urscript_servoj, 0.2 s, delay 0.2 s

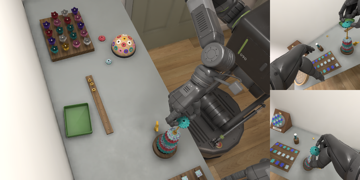R joints 140 12 -109 85 -87 60 -84, 573 67 281, 9 39 -91, 98 -20 1, 22, tips 16 21 106, 17 72 107, 6 44 68, -10 41 61, -21 40 55. L joints 117 57 -70 95 89 -88 29, 534 277 293, -2 -8 -100, -98 20 0, 96, tips 15 12 123, 21 -106 124, 4 -106 125, -13 -107 122, -28 -104 102. Torso joints 183. Camera 901 168 978, -34 -34 -88, -82 56 9
servoj([2.4454, 0.2073, -1.9038, 1.4898, -1.5130, 1.0431, -1.4601]) # right
rq_move(196) # right
set_thumb([0.016, 0.021, 0.106]) # right
set_index([0.017, 0.072, 0.107]) # right
set_middle([0.006, 0.044, 0.068]) # right
set_ring([-0.010, 0.041, 0.061]) # right
set_little([-0.021, 0.040, 0.055]) # right
servoj([2.0411, 0.9915, -1.2296, 1.6510, 1.5554, -1.5425, 0.5113]) # left
rq_move(0) # left
set_thumb([0.015, 0.012, 0.123]) # left
set_index([0.021, -0.106, 0.124]) # left
set_middle([0.004, -0.106, 0.125]) # left
set_ring([-0.013, -0.107, 0.122]) # left
set_little([-0.028, -0.104, 0.102]) # left
set_torso([0.183])

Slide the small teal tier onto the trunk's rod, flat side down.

servoj([2.4375, 0.2140, -1.9124, 1.5110, -1.5304, 1.0302, -1.4411]) # right
rq_move(204) # right
set_thumb([0.016, 0.022, 0.105]) # right
set_index([0.017, 0.068, 0.107]) # right
set_little([-0.020, 0.040, 0.055]) # right
